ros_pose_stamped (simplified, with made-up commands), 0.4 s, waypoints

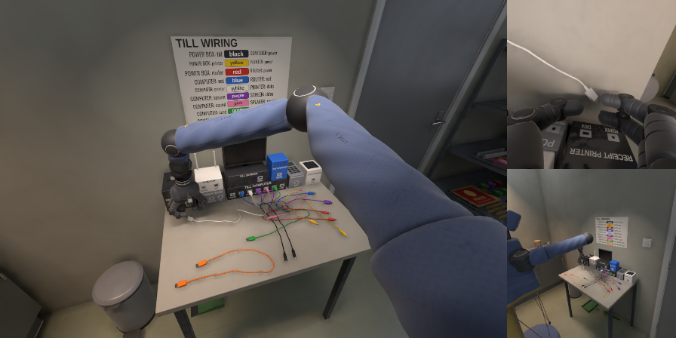R 851 51 854, 12 4 -99, -15 99 2, 23, tips 0 -23 158, 15 22 160, -15 22 160. Base. Head -17 32. Camera 143 -29 1495, 81 -25 -54, -29 -96 0
pose: {position: {x: 0.8513, y: 0.0509, z: 0.8543}, orientation: {x: -0.073, y: 0.995, z: 0.017, w: 0.062}}
gripper: {position: 0.0227}
thumb: {thumb_x: 0.0000, thumb_y: -0.0233, thumb_z: 0.1583}
index: {index_x: 0.0152, index_y: 0.0218, index_z: 0.1602}
middle: {middle_x: -0.0152, middle_y: 0.0221, middle_z: 0.1600}
base: {forward: 0.0000, left: 0.0000, turn_left: 0.000}
head: {pan: -0.296, tilt: 0.561}

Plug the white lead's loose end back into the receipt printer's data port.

pose: {position: {x: 0.8516, y: 0.0506, z: 0.8550}, orientation: {x: -0.073, y: 0.995, z: 0.012, w: 0.065}}
gripper: {position: 0.0229}
thumb: {thumb_x: 0.0000, thumb_y: -0.0224, thumb_z: 0.1586}
index: {index_x: 0.0152, index_y: 0.0222, index_z: 0.1602}
middle: {middle_x: -0.0152, middle_y: 0.0221, middle_z: 0.1599}
base: {forward: 0.0000, left: 0.0001, turn_left: 0.000}
